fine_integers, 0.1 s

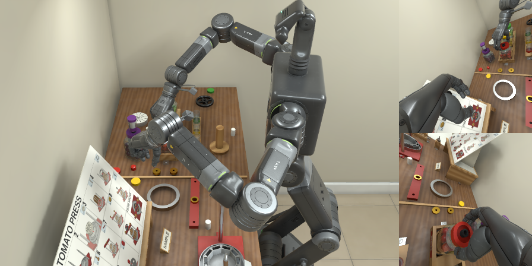R 476 -66 140, 0 -1 -100, 44 90 -1, 60, tips 15 9 124, 24 84 125, 7 84 125, -10 39 63, -21 39 57. L 418 331 333, 0 0 -100, -82 57 0, 26, tips 14 -26 124, 24 -67 125, 6 -67 125, -10 -40 66, -22 -39 60. Base. Camera 111 1220 1191, 13 -77 -63, -99 -17 0
47622,-6616,14012,7112,30600,-96,6042,1502,881,12421,2415,8416,12520,672,8429,12526,-955,3912,6331,-2099,3872,5731,41828,33121,33323,14608,-27796,65,2568,1444,-2638,12422,2371,-6693,12540,623,-6719,12524,-1015,-3987,6588,-2156,-3868,5951,0,0,0

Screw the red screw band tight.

47557,-6618,13958,2438,31325,-97,6051,1496,920,12420,2411,8418,12519,667,8395,12529,-957,3932,6499,-2103,3864,5899,41831,33106,33288,14613,-27798,46,2618,1457,-2625,12424,2369,-6698,12538,624,-6714,12527,-1022,-3978,6587,-2131,-3868,5950,-5,5,4
